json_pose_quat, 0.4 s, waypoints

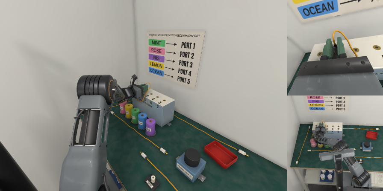R 586 397 181, 100 1 0, 1 -100 0, 15. Base. Camera 94 -205 530, 55 69 -47, 78 -63 -2
{"arm": {"position": [0.586, 0.397, 0.181], "rotation": [0.003, -0.709, -0.003, -0.705], "gripper": 0.015}, "base": [0.000, 0.000, 0.000]}

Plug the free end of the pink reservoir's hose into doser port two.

{"arm": {"position": [0.585, 0.397, 0.182], "gripper": 0.029}, "base": [0.000, 0.000, 0.001]}
